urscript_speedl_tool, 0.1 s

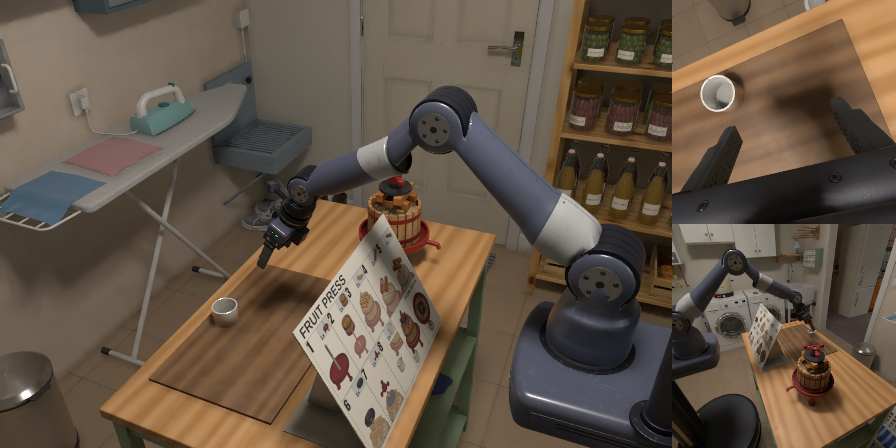R -165 778 1147, -41 88 23, 51 1 86, 88. Base. Camera 942, -2 52 85, 100 3 0

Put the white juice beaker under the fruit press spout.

speedl(in_tool([0.033, -0.213, 0.151, 0.10, 0.05, -0.14]), a=5)
rq_move(51)
set_base([0.000, 0.000, 0.00])
